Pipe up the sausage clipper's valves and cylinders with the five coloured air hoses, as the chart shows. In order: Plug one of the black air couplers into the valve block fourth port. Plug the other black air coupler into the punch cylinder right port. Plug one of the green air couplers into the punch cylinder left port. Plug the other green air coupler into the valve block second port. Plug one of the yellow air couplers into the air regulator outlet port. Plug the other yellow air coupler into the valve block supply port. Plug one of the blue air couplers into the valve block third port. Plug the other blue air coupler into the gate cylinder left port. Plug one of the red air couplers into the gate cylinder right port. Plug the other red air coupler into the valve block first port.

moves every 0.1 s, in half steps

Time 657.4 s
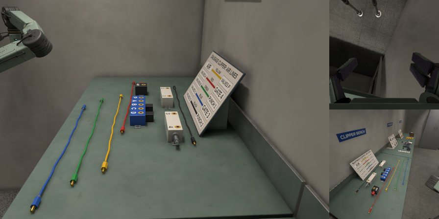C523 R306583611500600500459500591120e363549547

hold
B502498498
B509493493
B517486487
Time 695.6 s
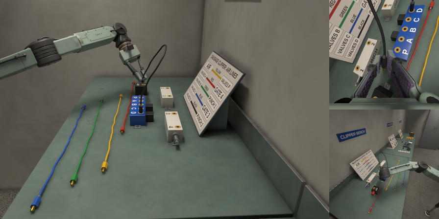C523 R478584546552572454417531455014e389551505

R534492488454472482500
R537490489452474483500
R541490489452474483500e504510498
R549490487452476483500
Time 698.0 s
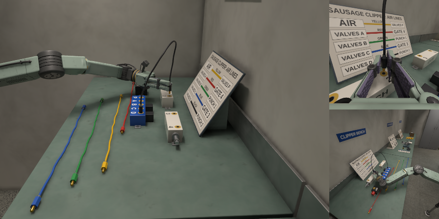C523 R507591537586508449449498414014e393563506

R499516498
R499514498
R500514500
R502514499
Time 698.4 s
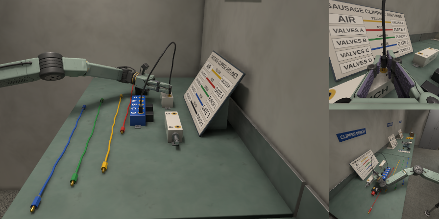C523 R507594537586508450450498414014e393565505

R502518499501500502500
R501522497502500504500e500500504
R501532497503500505500e502506504
R501536497503502507500
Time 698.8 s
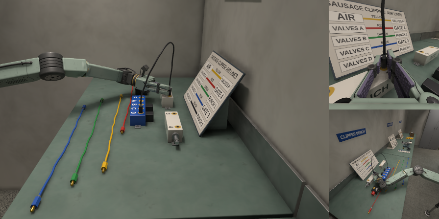C523 R507596537586508450450499414014e393565506

R503548496503502510500
R503550496503500512500
R503552496
hold
hold
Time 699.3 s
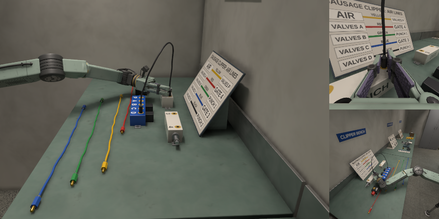C523 R507597537586508450449499414014e393567506

R503538496504500509500
R501526497503500507500
R501510497500500504500
R499498498498502501500
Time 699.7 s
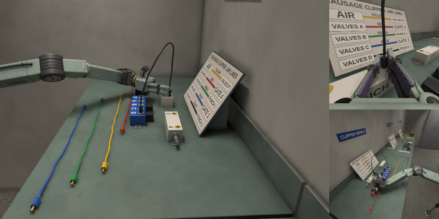C523 R507597537586509450450498414014e393566506

R499496498
hold
hold
R499494498499500498514
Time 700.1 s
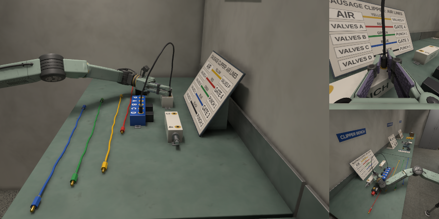C523 R507597537586509449449498414014e393566506

hold
R499496498
hold
hold
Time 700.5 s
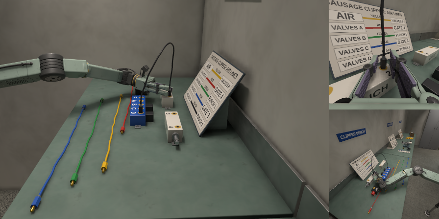C523 R507596536586508449449498414029e393566506

hold
R486498509501500502500
R462494523
R446490526512504507500e493466495
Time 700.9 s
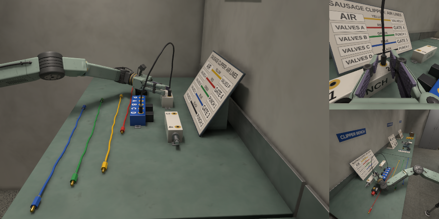C523 R502595539586510449449498414029e393564505

R444490518531512518500
R444488505544518528500
R440490496548520530500
R435488494549520532512
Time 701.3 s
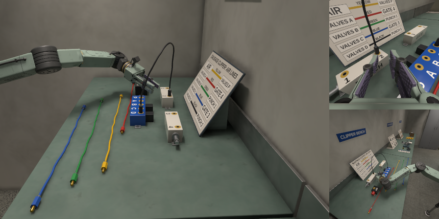C523 R489593540574541447438513423029e391557501

R429488492549520532500
R426492489549520532500e489478454
R424498490548522530500
R421500492549522532500
